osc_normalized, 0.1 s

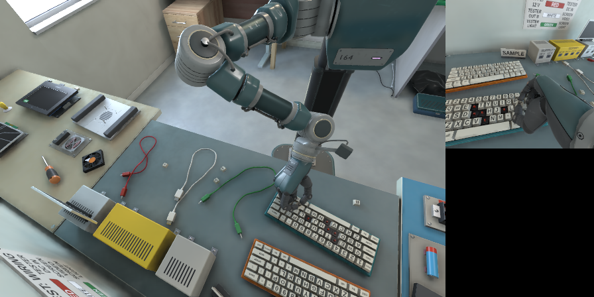R 495 -102 55, 37 33 -87, 67 -74 0, 3, tips 17 33 107, 18 58 109, 6 44 71, -10 40 63, -22 39 57. Base. Camera 727 -189 629, -55 -23 -80, -24 96 -12

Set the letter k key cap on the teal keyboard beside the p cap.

[0.022, 0.052, -0.017, -0.007, 0.010, 0.166, 1.00, 0.000, 0.000, 0.000, 0.000, 0.000, 0.000, 0.000, 0.000, 0.000, 0.000, 0.000, 0.000, 0.000, 0.000, 0.000, 0.000, 0.000, 0.000]
